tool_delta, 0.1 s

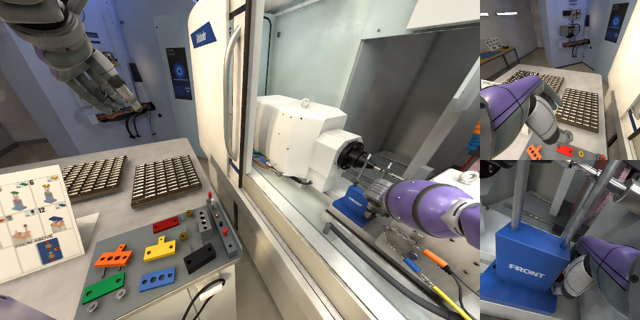R 520 510 433, 3 98 19, 96 -8 27, 10, tips 15 29 124, 16 63 124, 7 44 64, -10 42 57. L -238 70 345, 25 87 43, 87 -1 -50, 52, tips 15 -13 124, 21 -80 126, 4 -80 125, -12 -81 122. Base. Head 15 31. Camera 1457, 0 52 86, 100 0 0

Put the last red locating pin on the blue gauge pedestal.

R501496486500500500499t500500500i500499500m500500500r500500500 L500500500500500500501t500500500i500501500m500500500r500501500 B500500500
